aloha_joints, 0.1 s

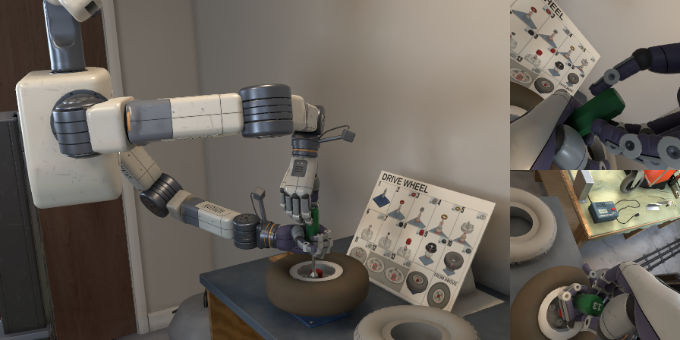R joints 93 21 -104 83 99 -94 -167, 553 -102 1106, 23 25 -94, -65 -68 -34, 25, tips 15 28 124, 21 69 125, 4 66 125, -12 62 122, -28 64 110. L joints 31 12 -66 81 119 19 7, 569 -157 1052, 23 -97 -3, -97 -23 6, 10, tips 9 -8 123, 20 -32 83, 5 -33 82, -9 -30 79, -18 -32 71. Torso joints 881. Base. Camera 86 -1429 1562, 24 94 -24, 96 -26 -6
[0.538, 0.202, -1.160, 1.408, 2.072, 0.334, 0.124, 0.10, 0.009, -0.008, 0.123, 0.020, -0.032, 0.083, 0.005, -0.033, 0.082, -0.009, -0.030, 0.079, -0.018, -0.032, 0.071, 1.625, 0.373, -1.819, 1.442, 1.728, -1.645, -2.910, 0.26, 0.015, 0.028, 0.124, 0.021, 0.069, 0.125, 0.004, 0.066, 0.125, -0.012, 0.062, 0.122, -0.028, 0.064, 0.110, 0.881, 0.000, 0.000, 0.000]

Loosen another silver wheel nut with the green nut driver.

[0.538, 0.202, -1.160, 1.408, 2.072, 0.334, 0.124, 0.10, 0.010, -0.008, 0.123, 0.020, -0.032, 0.083, 0.005, -0.033, 0.082, -0.010, -0.030, 0.078, -0.017, -0.032, 0.071, 1.625, 0.374, -1.818, 1.444, 1.728, -1.641, -2.906, 0.11, 0.016, 0.040, 0.121, 0.021, 0.060, 0.123, 0.004, 0.062, 0.124, -0.012, 0.062, 0.122, -0.028, 0.064, 0.110, 0.881, 0.000, 0.000, 0.000]
